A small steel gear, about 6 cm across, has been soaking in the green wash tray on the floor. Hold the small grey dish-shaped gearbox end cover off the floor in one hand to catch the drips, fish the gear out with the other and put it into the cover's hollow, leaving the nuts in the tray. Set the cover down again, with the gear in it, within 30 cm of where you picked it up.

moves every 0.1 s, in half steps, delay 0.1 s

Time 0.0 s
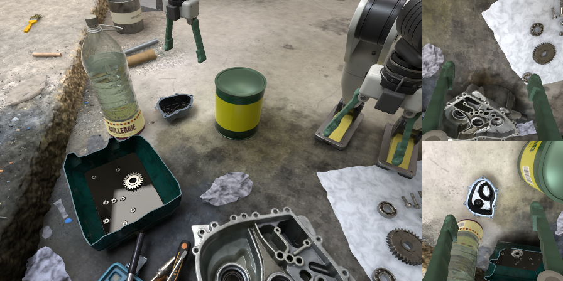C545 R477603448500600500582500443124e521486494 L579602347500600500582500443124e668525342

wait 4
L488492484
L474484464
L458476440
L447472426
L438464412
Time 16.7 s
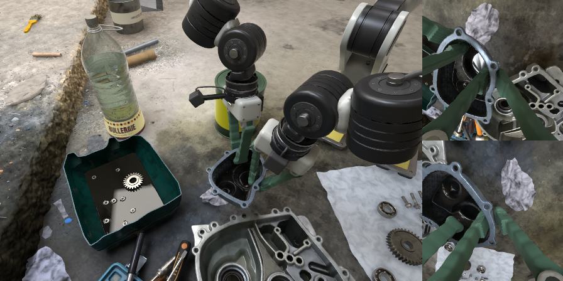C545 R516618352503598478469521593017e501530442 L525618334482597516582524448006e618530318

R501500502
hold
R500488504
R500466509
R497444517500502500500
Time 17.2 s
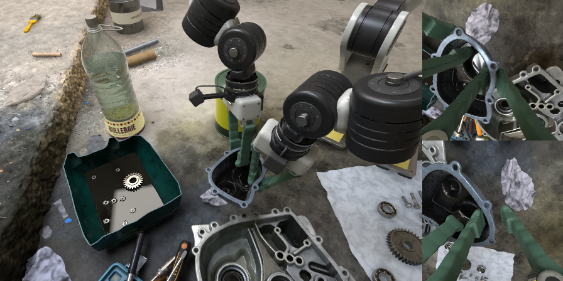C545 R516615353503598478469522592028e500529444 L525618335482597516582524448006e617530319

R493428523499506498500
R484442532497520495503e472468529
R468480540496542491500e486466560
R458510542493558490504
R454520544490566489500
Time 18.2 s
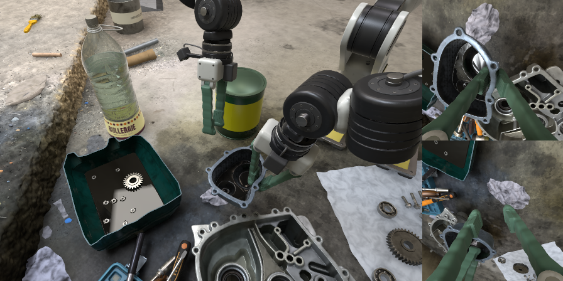C545 R498611371494594467552531580040e504517472 L525618335482597516582524448006e617530318

R437526521490568489500
R436526515490570489512
R435528513490570489500
R436528510490568489512
R436528510490568489500
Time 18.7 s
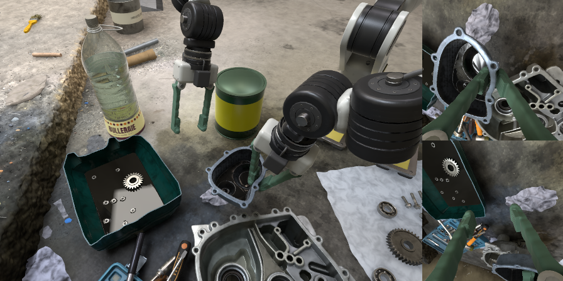C545 R479619376482593466594526523067e514522473 L525618335482597516582524448006e617530319

R436526506491568491510
R437526499491570491500
R438524490490570489500
R439524483490568489500
R439522478490568489503
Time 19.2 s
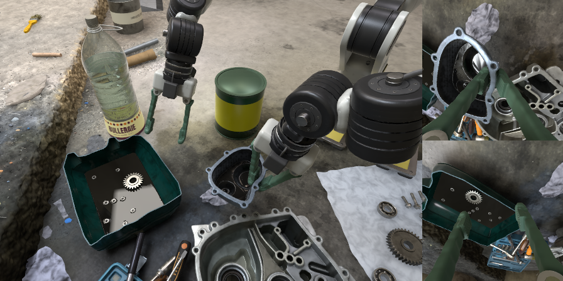C545 R464625376473592472593516466077e522533462 L525618335482597516582524448006e617530319

R440522475492568488500
R443522474492566488500
R445520473493564490500
R454518478494554492500
R465512483496542495500
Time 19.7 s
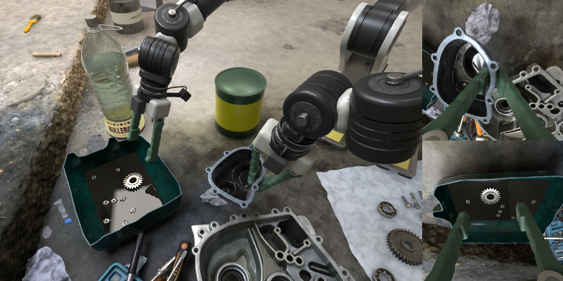C545 R448632369470594483554502416080e524542440 L525618335482597516582524448006e617530319

R478506491496526497500
hold
R497500499
R500500500501500502500
hold
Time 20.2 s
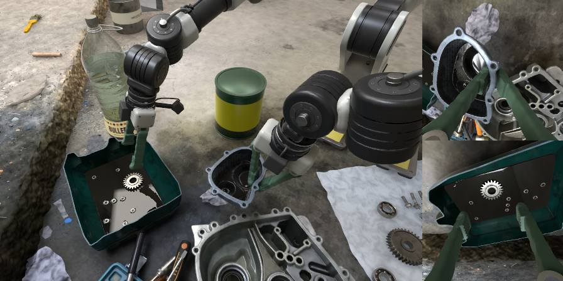C545 R445633367469594485544500410080e524543436 L525618335482597516582524448006e617530318

hold
R496518500
R492542497
R488562494
R488570494
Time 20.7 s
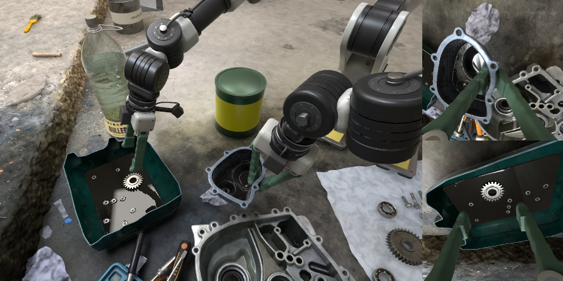C545 R444639367469594485544500410080e521542432 L525618335482597516582524448006e617530319

R488564494
R490556494
R489548492
R488546494
R488544494
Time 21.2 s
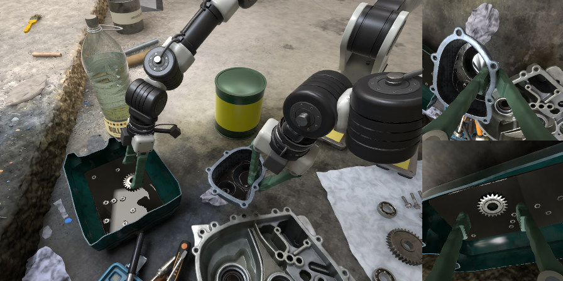C545 R441655365469594485544500410080e515541420 L525618335482597516582524448006e617530319

R491538495
R495522498
hold
hold
R502500499500500500460
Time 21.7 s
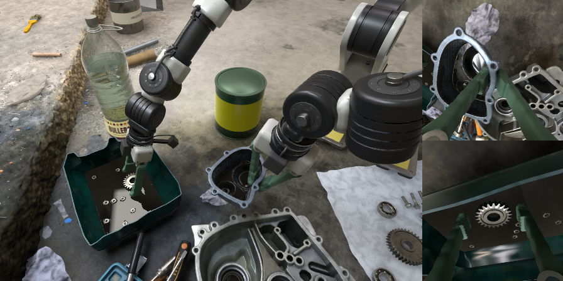C545 R439662365469594485544500410080e511539413 L525618335482597516582524448006e617530319

R500500500500500500460
R500500500500500500460
R500498500500500500460
R500498500500500500460
R500500500500500500490
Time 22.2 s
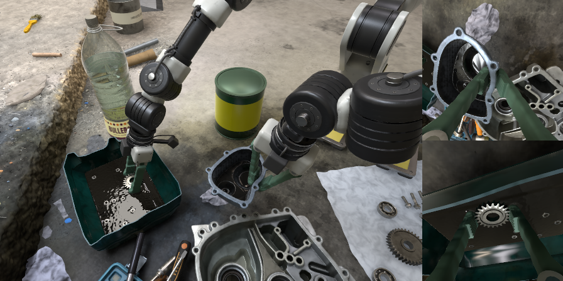C545 R439662365469594485544500410051e511539413 L525618335482597516582524448006e617530319

R499500498500500500490
R500500500500500500490
hold
hold
hold
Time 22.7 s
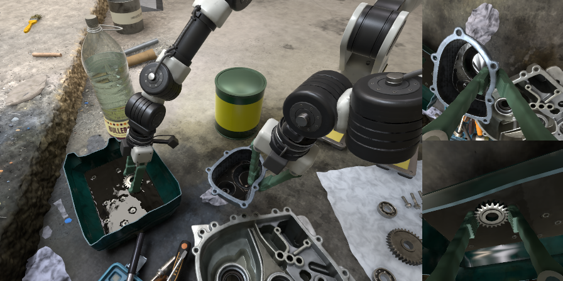C545 R439662365469594485544500410051e511539413 L525618335482597516582524448006e617530319

hold
hold
hold
hold
hold
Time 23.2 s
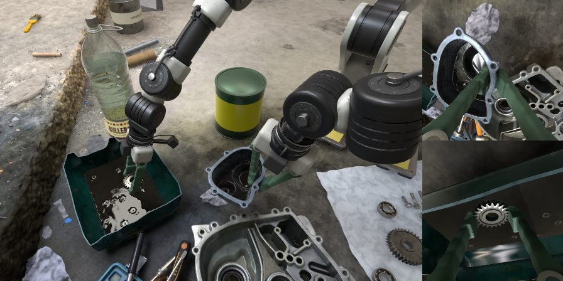C545 R439662365469594485544500410051e511539413 L525618335482597516582524448006e617530319

hold
hold
hold
hold
hold
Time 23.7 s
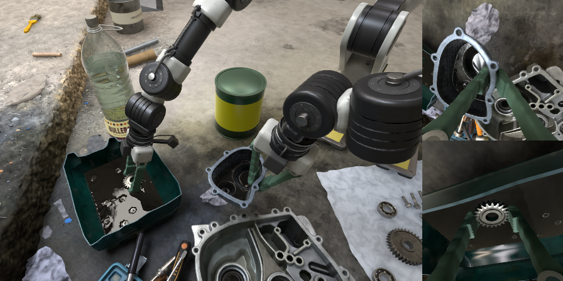C545 R439662365469594485544500410051e511539413 L525618335482597516582524448006e617530319

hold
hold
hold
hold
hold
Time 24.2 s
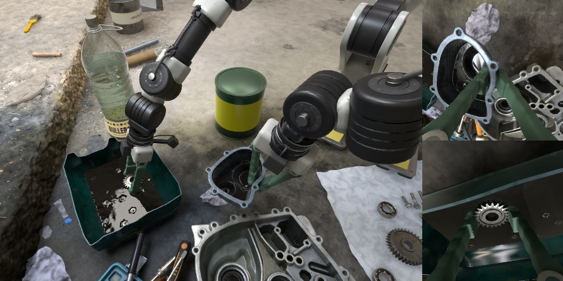C545 R439662365469594485544500410051e511539413 L525618335482597516582524448006e617530319

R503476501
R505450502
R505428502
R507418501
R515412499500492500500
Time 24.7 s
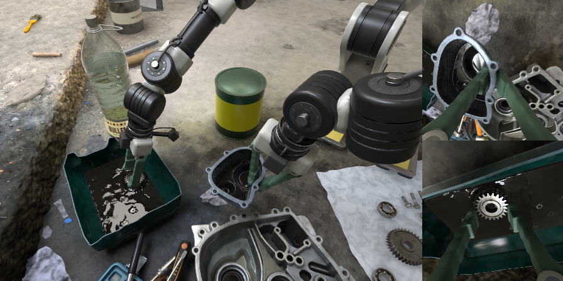C545 R441650365469594485544500410051e518542426 L525618335482597516582524448006e617530318

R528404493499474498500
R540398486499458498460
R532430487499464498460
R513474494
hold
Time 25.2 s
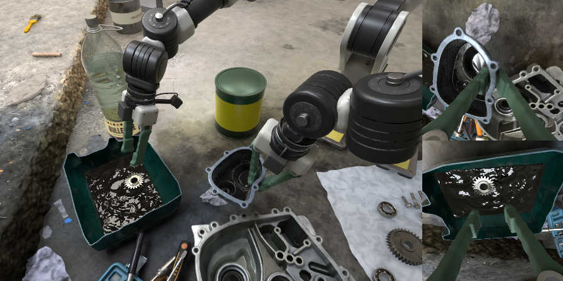C545 R448629363474594478564500423030e522542438 L525618335482597516582524448006e617530319

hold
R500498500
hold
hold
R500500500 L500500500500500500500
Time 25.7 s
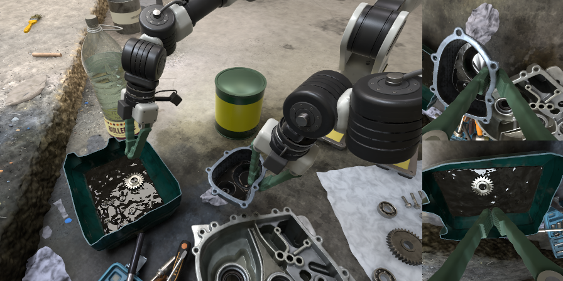C545 R448629363474594478564500423000e522542437 L525618335482597516582524448006e617530319

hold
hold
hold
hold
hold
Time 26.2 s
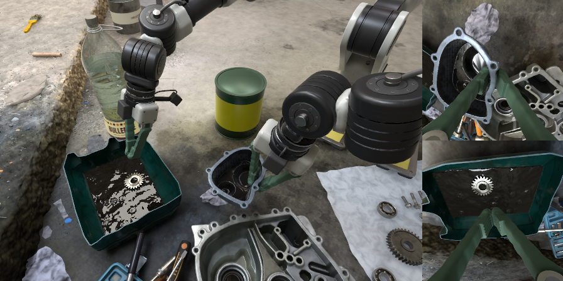C545 R448629363474594478564500423000e522542437 L525618335482597516582524448006e617530319

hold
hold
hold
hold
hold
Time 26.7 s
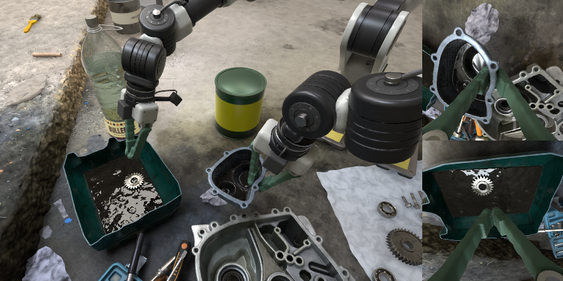C545 R448629363474594478564500423000e522542437 L525618335482597516582524448006e617530319

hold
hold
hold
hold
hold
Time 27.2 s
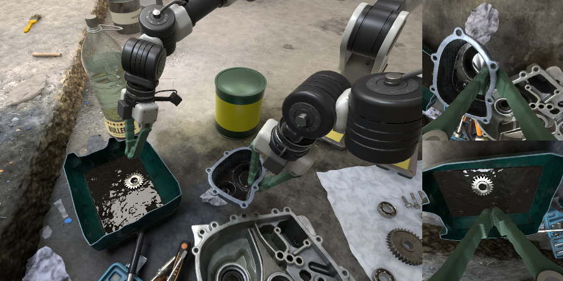C545 R448629363474594478564500423000e522542437 L525618335482597516582524448006e617530319

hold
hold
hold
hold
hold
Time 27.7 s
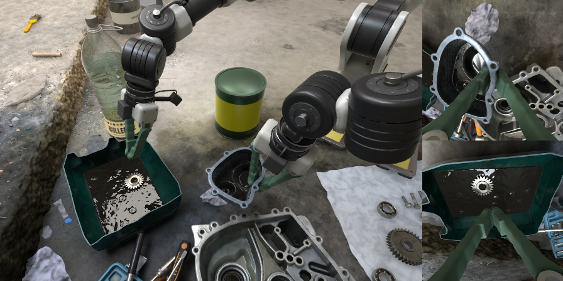C545 R448629363474594478564500423000e522542437 L525618335482597516582524448006e617530319

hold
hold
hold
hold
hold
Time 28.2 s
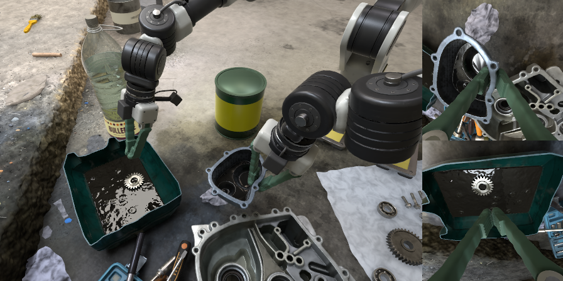C545 R448629363474594478564500423000e522542437 L525618335482597516582524448006e617530319

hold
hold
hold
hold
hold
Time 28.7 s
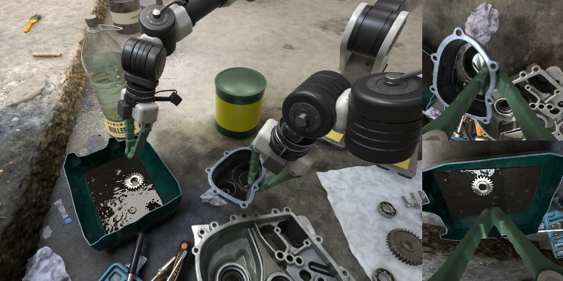C545 R448629363474594478564500423000e522542437 L525618335482597516582524448006e617530319

R495518504500506500521
R492538506500514500540
R490552507500518500540
R488554508501518502540
R489554510501518502540
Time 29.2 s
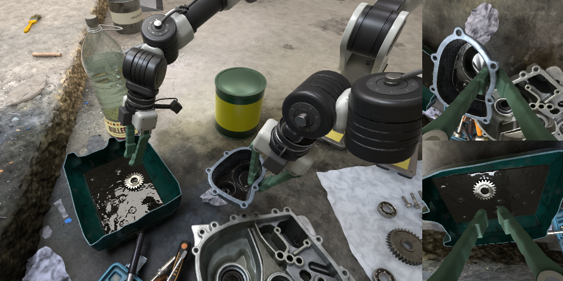C545 R445639364472594481554500416038e521542434 L525618335482597516582524448006e617530319

R488552508501518502540
R489552505501514502529
R487552502500510500500
R487552500500506500500
R488550497
